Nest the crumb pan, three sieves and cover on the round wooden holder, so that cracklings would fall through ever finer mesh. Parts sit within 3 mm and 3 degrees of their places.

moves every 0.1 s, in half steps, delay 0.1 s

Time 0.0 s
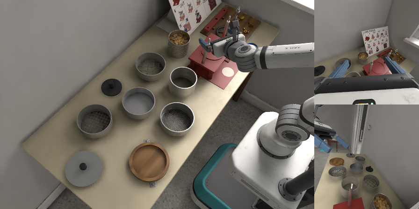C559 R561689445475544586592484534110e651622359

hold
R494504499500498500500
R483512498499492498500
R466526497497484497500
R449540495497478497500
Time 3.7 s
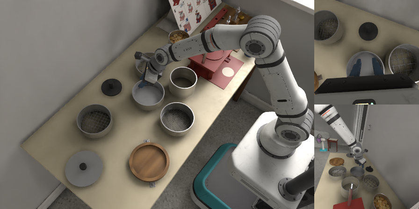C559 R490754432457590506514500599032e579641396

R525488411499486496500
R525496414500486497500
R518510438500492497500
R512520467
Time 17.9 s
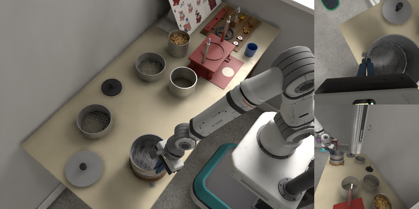C559 R507753331464591481452500588003e590630357

R498506501
hold
hold
hold
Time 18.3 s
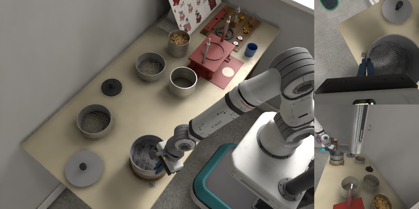C559 R507754331464592481453500588003e589631357

hold
R501502502
R504504502
R504506502
R504506502503500500500
R501508502503502500500
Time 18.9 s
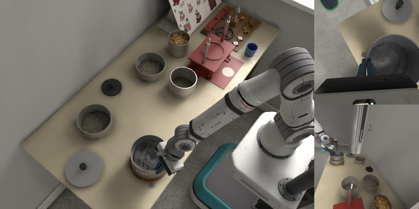C559 R507755331464592482453499588003e588631357

R500508500
R498510501
R498510501501502502500
R500508500
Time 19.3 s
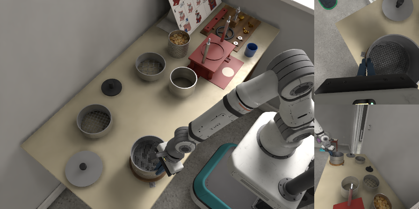C559 R507757331464592483454499589003e587632356

R500506500500502500500
hold
hold
hold
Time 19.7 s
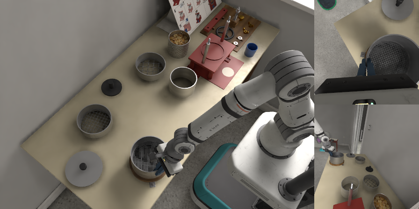C559 R507759331464592483455499589003e586632356

R500500500500500500522
hold
hold
hold
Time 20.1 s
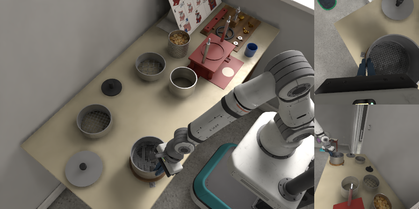C559 R507759331464592483455499589008e586633356

hold
hold
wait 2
R502486499500498500500
R500470500500494500500
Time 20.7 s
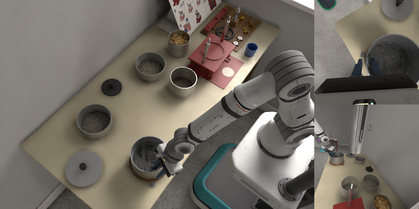C559 R507759331464592483455499589025e586632356

R494446505498488501500
R482434513498486501500
R456436529500492503500
R433452545500498503500
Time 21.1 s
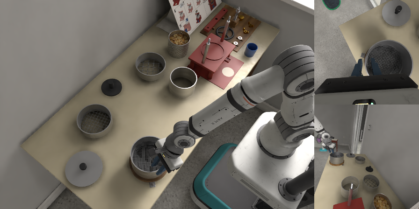C559 R505749332465591480449499586025e591629359

R416474559498504501500
R412488563497508503503
R410500564497510503500
R412506563500510503505
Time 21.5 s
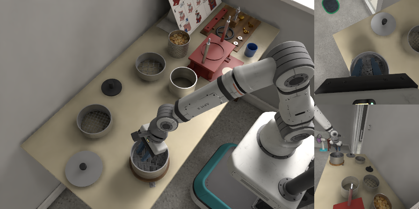C559 R490742343463591479450499587025e585632363

R412510563500510503500
R411512561500508503500
R412516563498506504500
R412520563498506504500
